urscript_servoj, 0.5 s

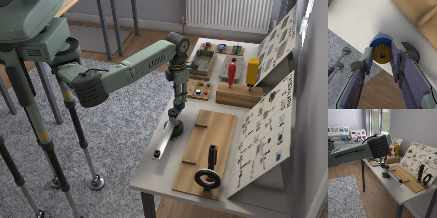R joints 59 109 -83 111 -70 90 21, 674 -4 114, 1 -1 -100, 54 -84 1, 28. Torso joints 590. Base. Camera 810 -1052 975, -14 74 -66, 99 14 -5
servoj([1.0249, 1.8975, -1.4423, 1.9376, -1.2291, 1.5711, 0.3677])
rq_move(195)
set_torso([0.590])
set_base([0.000, 0.000, 0.0000])

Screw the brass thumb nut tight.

servoj([1.0246, 1.9083, -1.4503, 1.9313, -1.2160, 1.5642, 1.4721])
rq_move(207)
set_torso([0.588])
set_base([0.000, 0.000, 0.0001])
